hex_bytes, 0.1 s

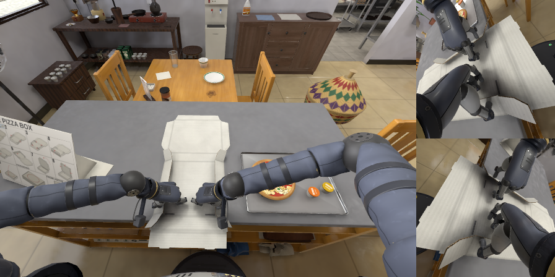R 3 667 217, 15 99 -3, -95 15 26, 35, tips 14 11 108, 16 78 108, 6 43 74, -10 40 66, -21 39 60. L -148 668 222, -16 99 -1, -96 -15 -22, 35, tips 14 -9 108, 16 -75 107, 6 -44 71, -10 -40 64, -21 -39 58. Base. Camera 680, 0 76 64, 100 0 0

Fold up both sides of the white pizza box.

7C87967698827FB7E6C8080680F7F38008008008008008008008008008008008007AE87F78577A7EA803B888027E6800800800800800800800800800800800800800800800800
